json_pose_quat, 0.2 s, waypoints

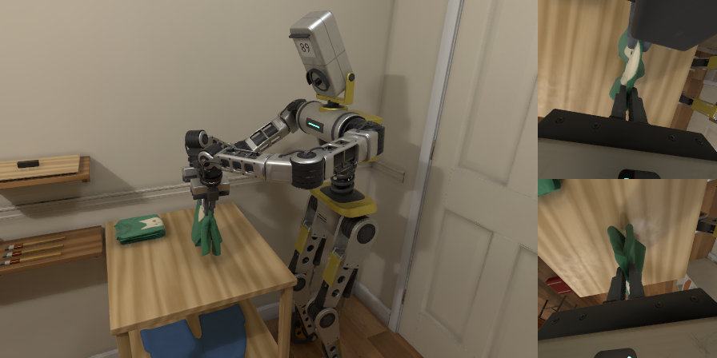R 515 -25 973, 0 20 -98, -100 0 0, 8. L 514 55 972, 1 -27 -96, -100 0 0, 6. Base. Camera 762 1076 1488, -38 -85 -36, -92 40 2
{"right": {"position": [0.515, -0.025, 0.973], "rotation": [0.071, -0.705, 0.702, 0.071], "gripper": 0.008}, "left": {"position": [0.514, 0.055, 0.972], "rotation": [0.096, 0.701, -0.700, 0.100], "gripper": 0.006}, "base": [0.000, 0.000, 0.000]}

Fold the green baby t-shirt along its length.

{"right": {"position": [0.515, -0.024, 0.973], "rotation": [0.074, -0.718, 0.688, 0.077]}, "left": {"position": [0.510, 0.056, 0.972], "rotation": [0.098, 0.715, -0.685, 0.098], "gripper": 0.004}}
